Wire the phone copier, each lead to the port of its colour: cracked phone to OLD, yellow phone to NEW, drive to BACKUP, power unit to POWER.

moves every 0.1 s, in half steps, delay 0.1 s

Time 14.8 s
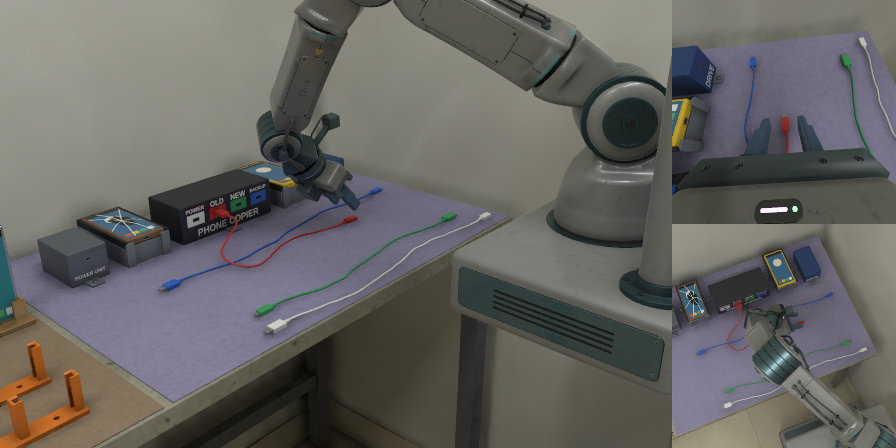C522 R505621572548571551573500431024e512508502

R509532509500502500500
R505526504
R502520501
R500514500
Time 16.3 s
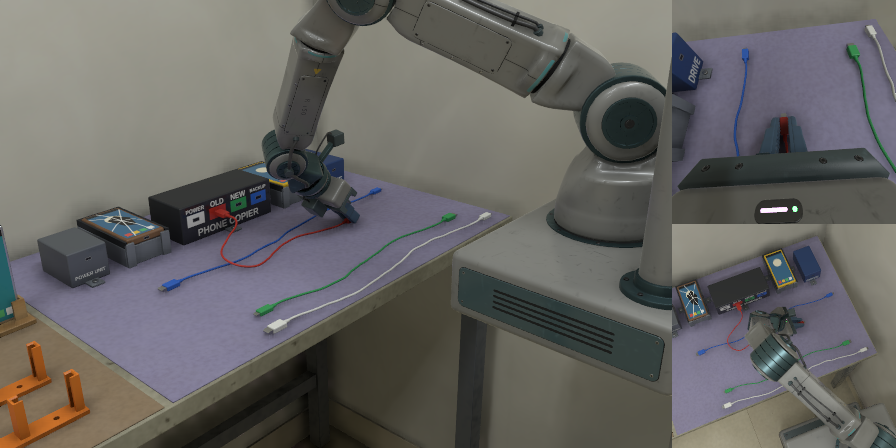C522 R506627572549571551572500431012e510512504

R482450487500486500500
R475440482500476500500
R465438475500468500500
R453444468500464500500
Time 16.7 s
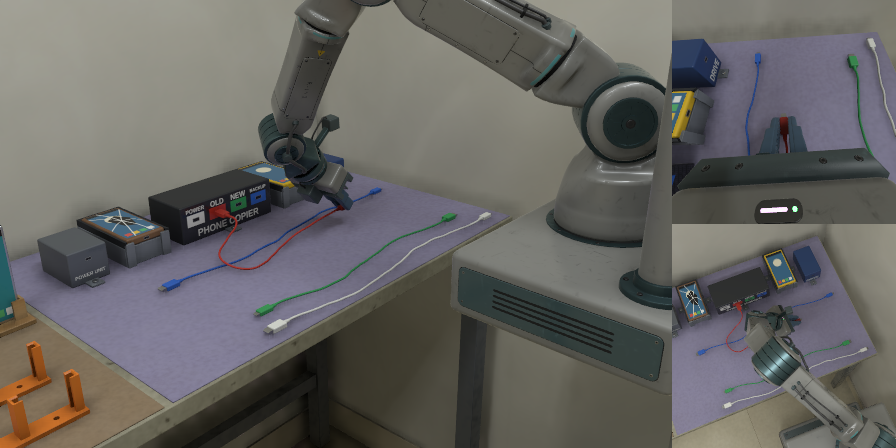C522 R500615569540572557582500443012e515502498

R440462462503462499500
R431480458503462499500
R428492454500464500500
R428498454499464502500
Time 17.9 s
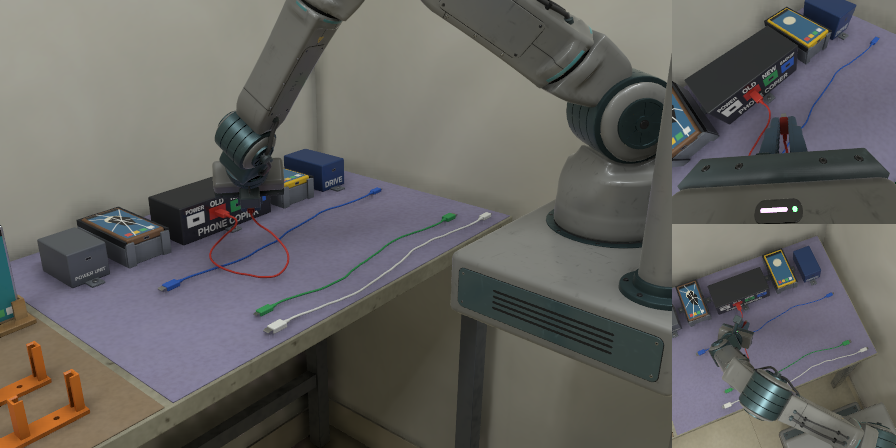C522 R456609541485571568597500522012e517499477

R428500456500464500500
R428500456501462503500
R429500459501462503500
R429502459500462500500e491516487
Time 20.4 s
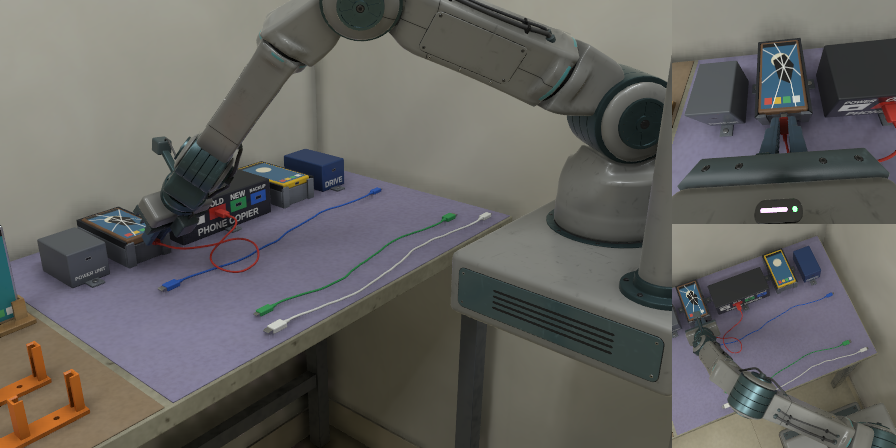C522 R420618532449571548568500573012e507514478

R491500511
R487498514
R480498520502500501500
R476496524
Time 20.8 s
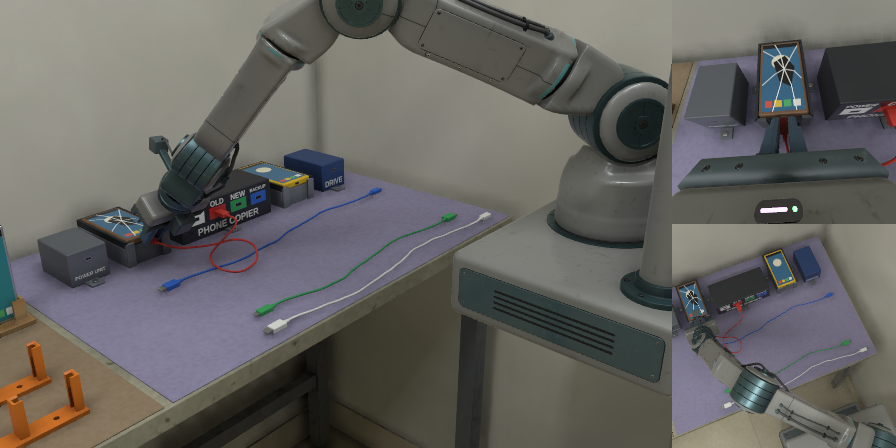C522 R419618533450572548568499574012e507514482

R477496522
R478496523
R484498515
R494498508
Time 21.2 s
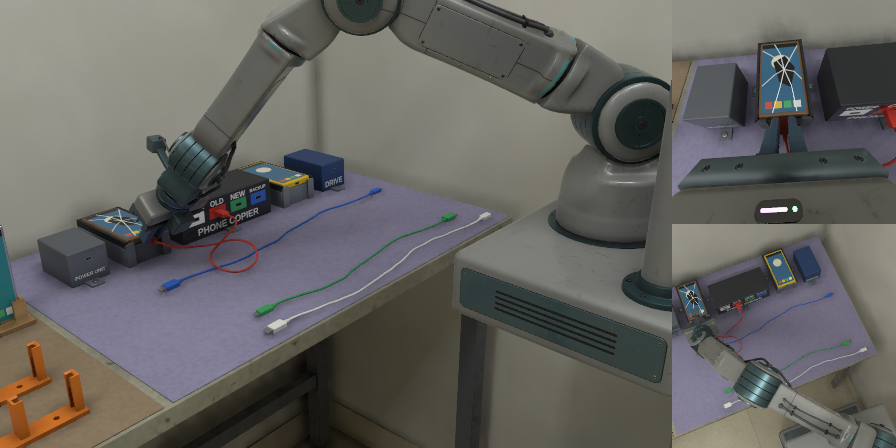C522 R419618533450572547568499574012e507514484

R499500502
R504500500
R504500500
R503500499
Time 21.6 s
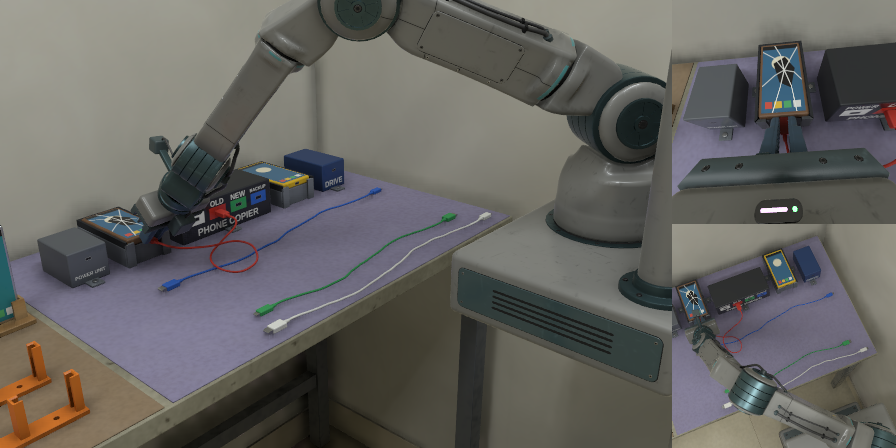C522 R419618533448571548568500574012e507515479

hold
hold
R503500499500500500516
hold
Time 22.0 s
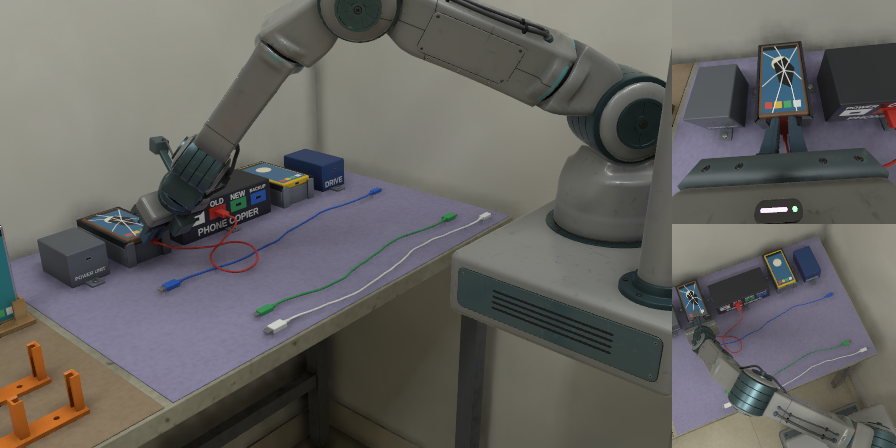C522 R419618533448571548568499574028e507515479

hold
hold
R506488496
R514468489
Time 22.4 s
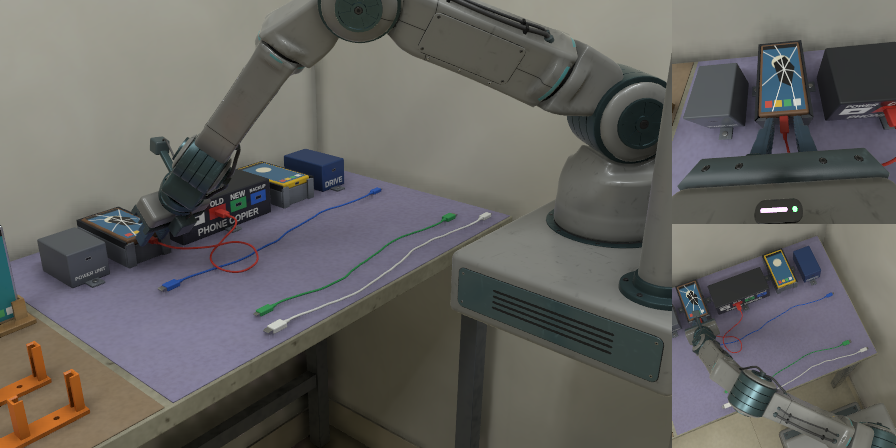C522 R419617532448571548568499574028e508514478

R533450486500508500500
R556444488498520499500
R580456499496530498500
R600478517496536498500e532454482
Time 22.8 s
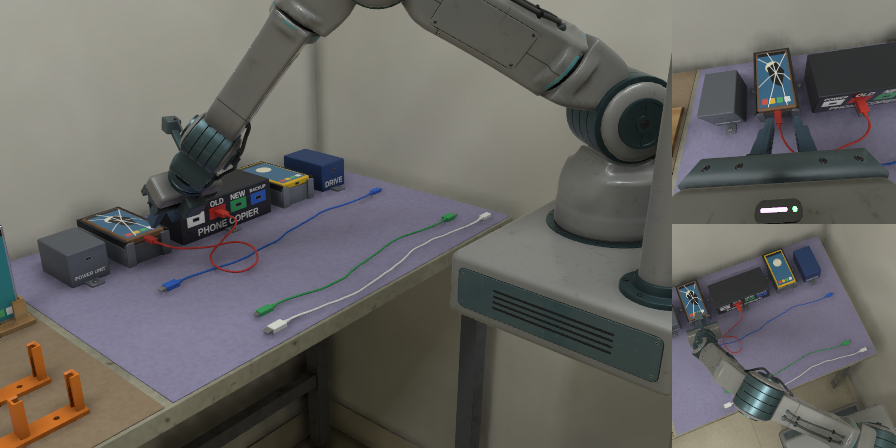C522 R433606530457572554578500562028e515502477

R611496531498538499512e526466477
R615502537498538499500e523472484
R616502539498538499500
R616504539496538498500
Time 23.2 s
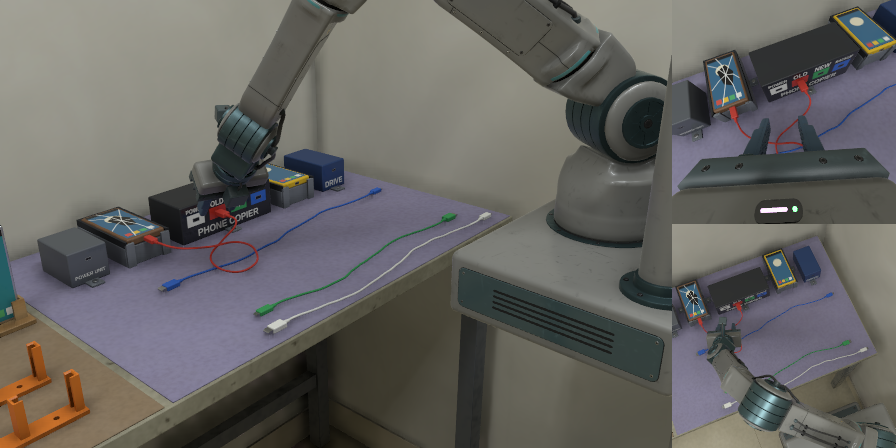C522 R457606538473573563592501539040e520495473

R616504539496540498500
R615504541498540499500
R616504539498538499500
R612502538496538500500
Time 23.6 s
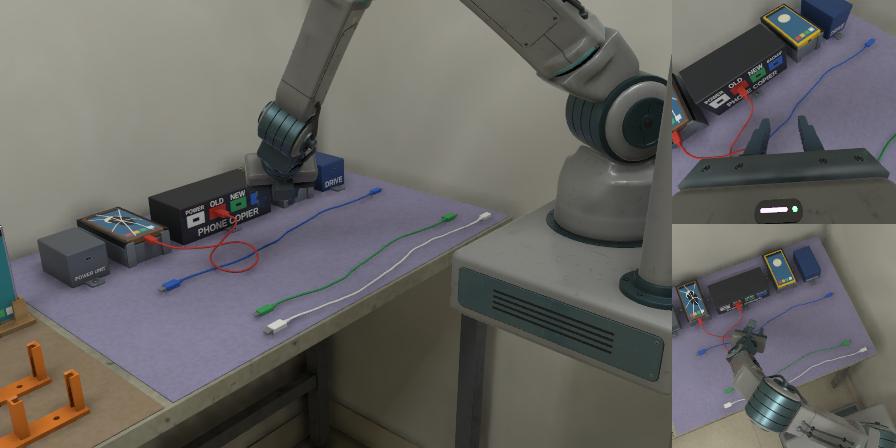C522 R478607545489574567599502515040e524491475

R614502539496538500500
R613502540498538499500
R612502538498538499500e509490519
R612502538496538498500
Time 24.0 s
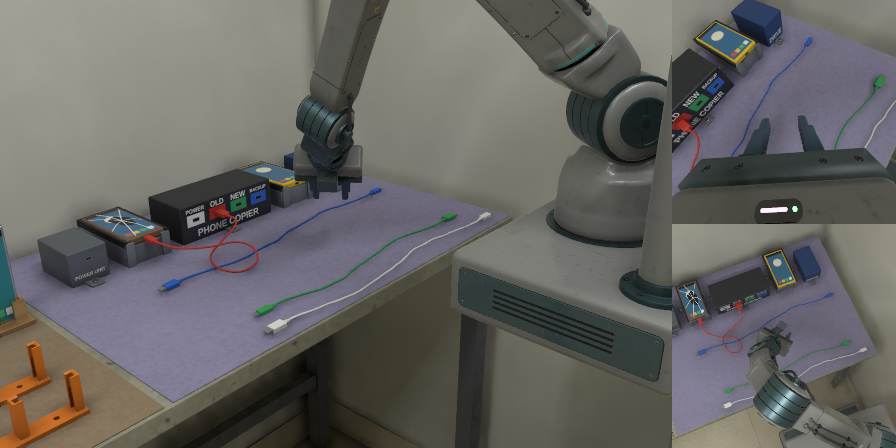C522 R503607553507575566599502487040e527487479

R612502540496538498500
R612502540498536499500
R612504540498536499500
R611506537498536499500
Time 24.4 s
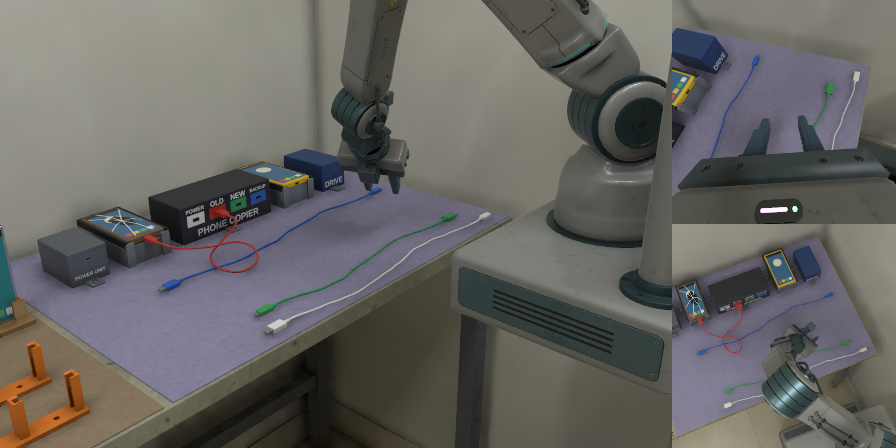C522 R526608561524576560592501461040e529485487

R604518536496536500500
R593536533496534500500
R575546528498530499500
R554544520498524499500
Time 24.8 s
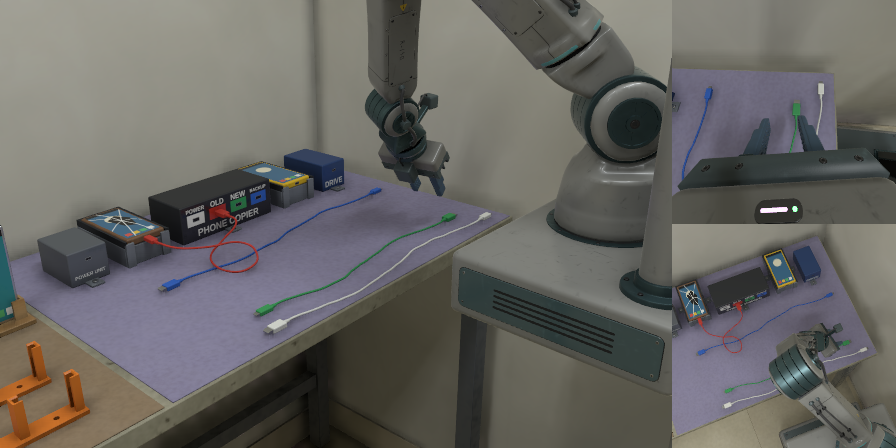C522 R546614568538578550579500439040e525490498

R534532511498514499500
R515514505500506500500
hold
hold
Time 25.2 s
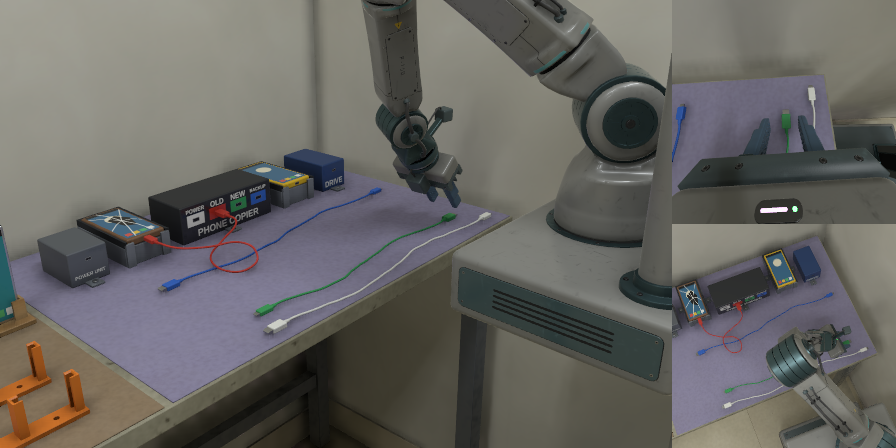C522 R551618570541578547575500434040e522494502

hold
R508512506500502500487
R513526510500504500500
R513532510500506500500
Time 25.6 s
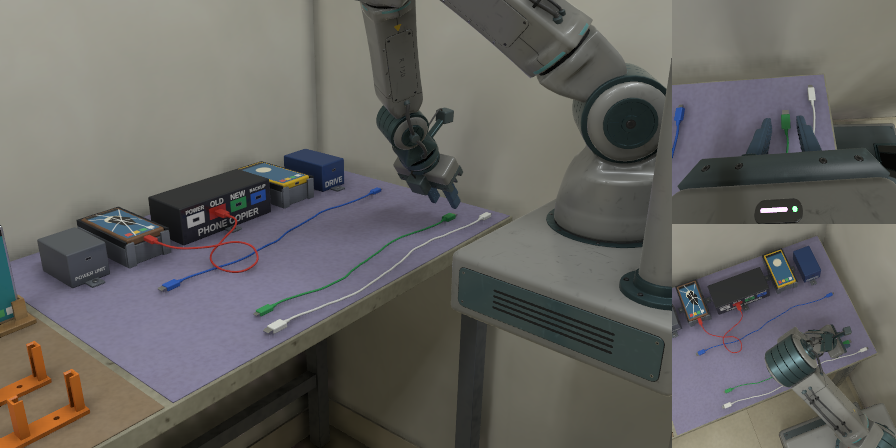C522 R552621571542578547574500433027e520497503

R510532507
R505526502500502500500
R500520500
R500514500
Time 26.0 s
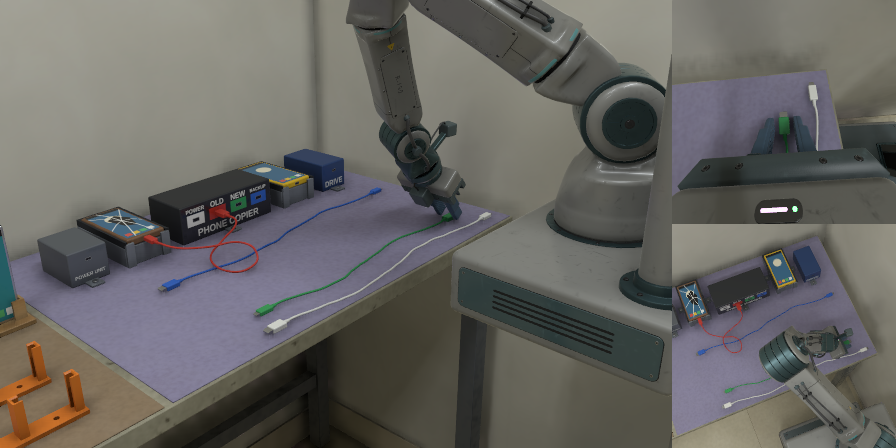C522 R553626572543578546573500431027e516503504

R500508500
hold
hold
R500504500500500500473
hold
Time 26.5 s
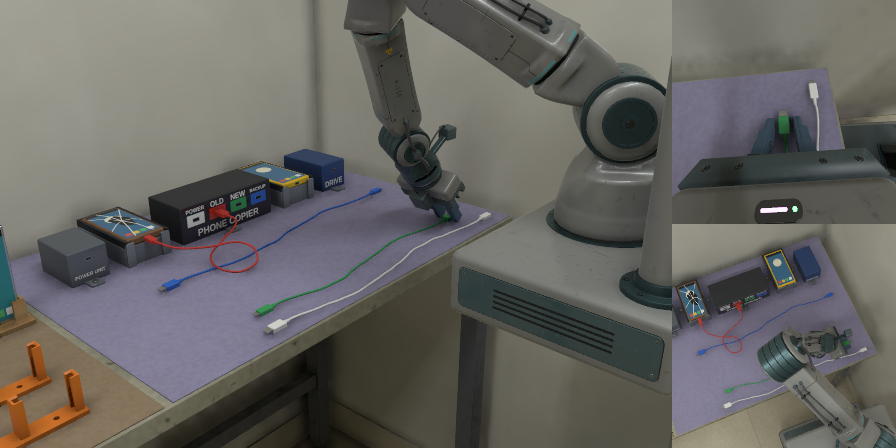C522 R553627571544577546573500431015e515504504

R498504504499500502500
hold
hold
hold
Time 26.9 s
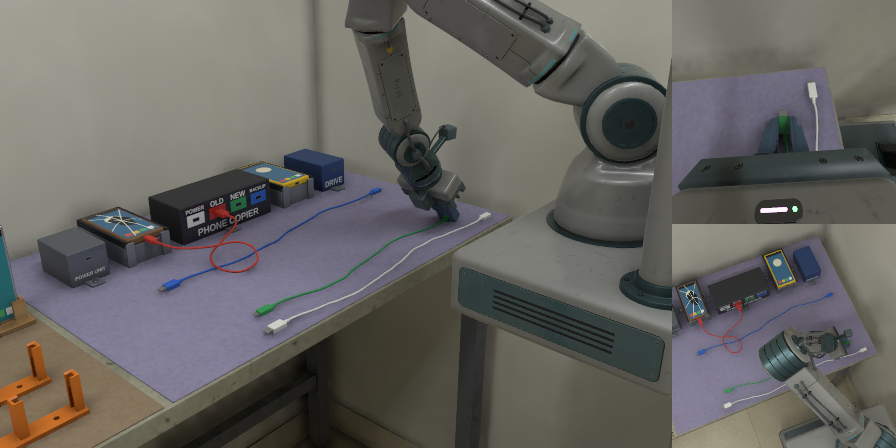C522 R553627571544578545572500431015e516504505

R488490503500498500500
R473474501500494500500
R460458497502482501500
R449454492500470500500
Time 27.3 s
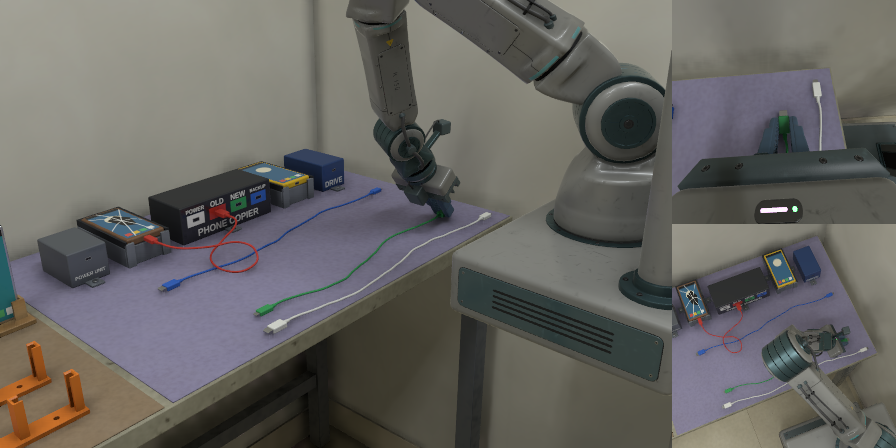C522 R547621571539578549579500438015e519499502

R432464489500462500500
R425478492499460502500
R418490491499462502500
R418494491497462501500
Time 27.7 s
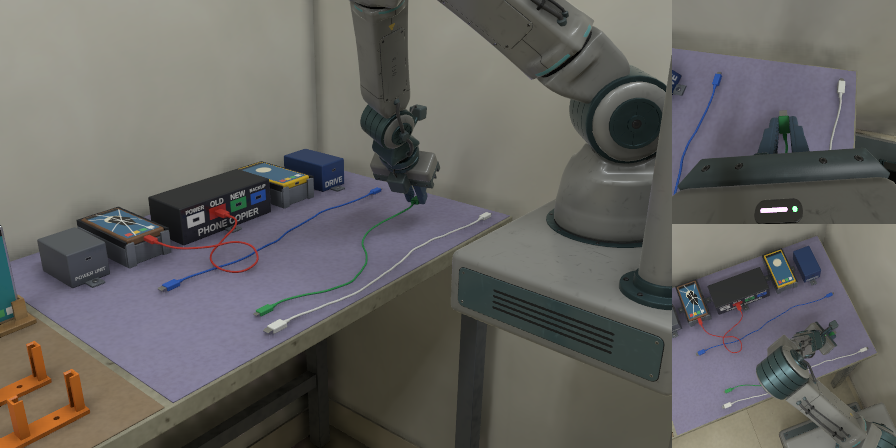C522 R533617569525578557591500459015e520495491

R418496491496460500500
R418496491495460502500
R418498491495460502500
R420498492495460502500
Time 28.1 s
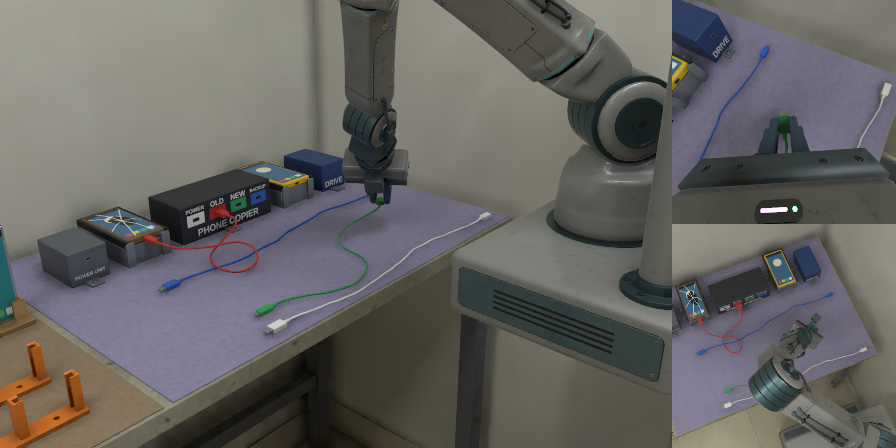C522 R516616568508581559599500488015e519496484

R420496492493460501500
R417494493493462501500e500502496
R418496496494462499500e504494511
R418496496494460499500e499500508
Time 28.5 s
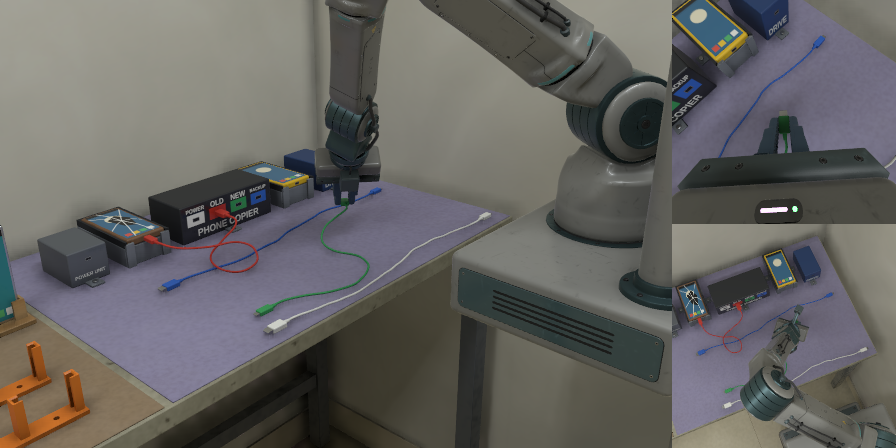C522 R496616566490584554598500520015e517498481

R416496491496460500500e493508501
R417494493497460501500e491514496
R417496495500460500500e483524488
R417496493502462501500
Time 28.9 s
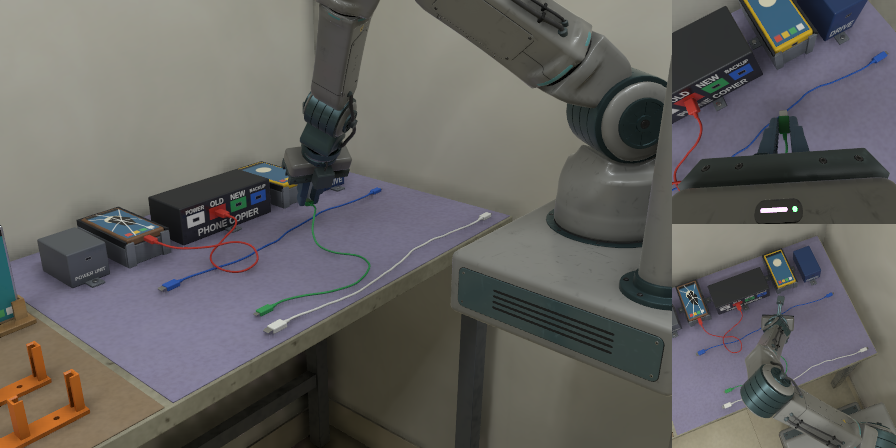C522 R479615565475585547588500548015e515501481

R419498494505462504500
R422502498507462508500
R431512502511466509500
R440518506513470510500
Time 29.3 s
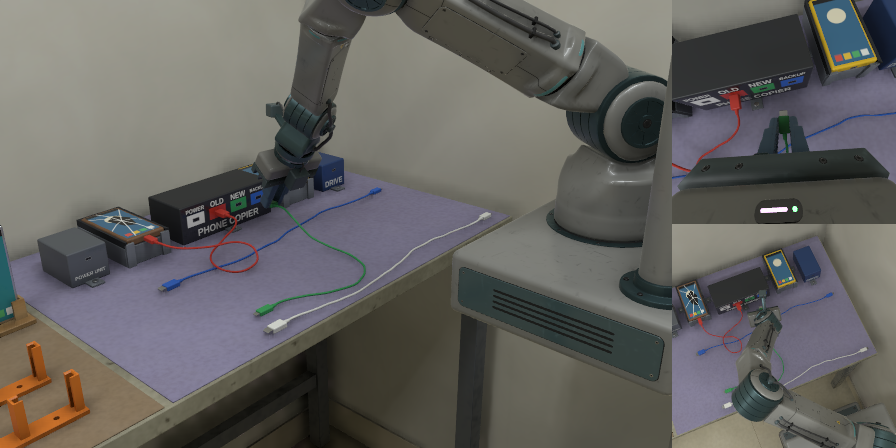C522 R465616564461581543574500567015e510510476

R457514511509482509500e473560481
R472508514e486534498
R486502511501498503500e493514506
hold
